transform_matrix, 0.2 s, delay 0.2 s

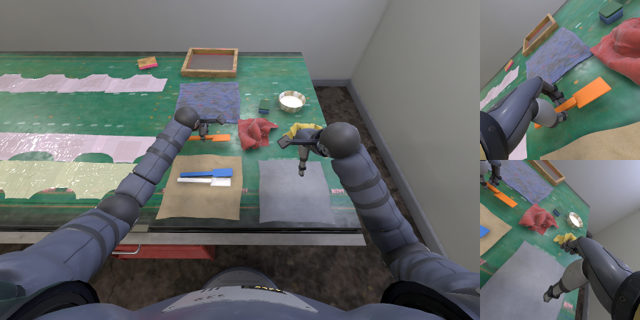R 480 -181 1012, 0 0 -100, 100 0 0, 96, tips 15 -12 123, 21 106 124, 4 106 125, -13 107 122, -28 104 102. L 666 148 900, 1 1 -100, -100 -3 -1, 13, tips 14 -30 124, 23 -59 125, 7 -58 126, -10 -43 56, -22 -42 51. Base. Head 0 55. Camera 122 0 1503, 57 0 -82, 0 -100 0
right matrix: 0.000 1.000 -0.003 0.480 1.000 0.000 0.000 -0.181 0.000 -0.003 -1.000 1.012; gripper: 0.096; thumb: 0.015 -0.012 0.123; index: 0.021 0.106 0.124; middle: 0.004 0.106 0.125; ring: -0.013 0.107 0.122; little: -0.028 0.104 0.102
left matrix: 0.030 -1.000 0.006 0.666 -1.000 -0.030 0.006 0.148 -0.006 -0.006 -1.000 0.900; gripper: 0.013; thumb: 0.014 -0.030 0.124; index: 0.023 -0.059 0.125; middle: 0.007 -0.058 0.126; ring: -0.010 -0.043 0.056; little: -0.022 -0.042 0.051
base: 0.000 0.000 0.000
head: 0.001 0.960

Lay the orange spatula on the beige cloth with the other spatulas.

right matrix: 0.000 1.000 -0.003 0.480 1.000 0.000 -0.001 -0.181 -0.001 -0.003 -1.000 1.012
left matrix: 0.021 -1.000 -0.004 0.611 -1.000 -0.021 0.006 0.145 -0.006 0.004 -1.000 0.900; gripper: 0.000; thumb: 0.016 -0.043 0.121; index: 0.023 -0.054 0.124; middle: 0.006 -0.052 0.123; ring: -0.010 -0.044 0.055; little: -0.021 -0.041 0.051
